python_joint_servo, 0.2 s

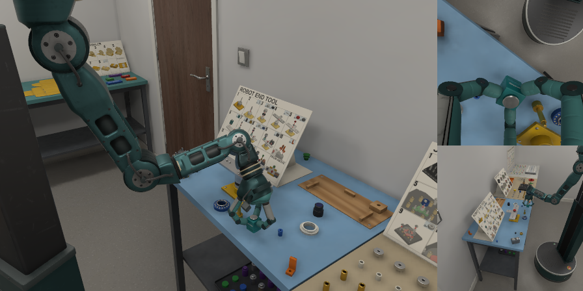R joints 40 15 90 -37 -88 -116, 351 -316 906, 0 0 -100, 32 95 0, 33, tips 0 -22 135, 23 13 137, -23 13 137. Torso joints 789. Base. Camera -353 -639 1529, 76 47 -44, 52 -85 -2
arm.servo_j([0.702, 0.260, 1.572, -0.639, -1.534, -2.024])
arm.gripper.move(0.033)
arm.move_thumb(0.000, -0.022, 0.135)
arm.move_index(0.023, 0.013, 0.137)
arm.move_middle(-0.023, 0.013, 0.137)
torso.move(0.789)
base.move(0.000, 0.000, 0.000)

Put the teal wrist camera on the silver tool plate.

arm.servo_j([0.607, 0.302, 1.629, -0.666, -1.681, -2.009])
arm.gripper.move(0.018)
arm.move_thumb(0.000, -0.019, 0.134)
arm.move_index(0.011, 0.007, 0.130)
arm.move_middle(-0.011, 0.007, 0.130)
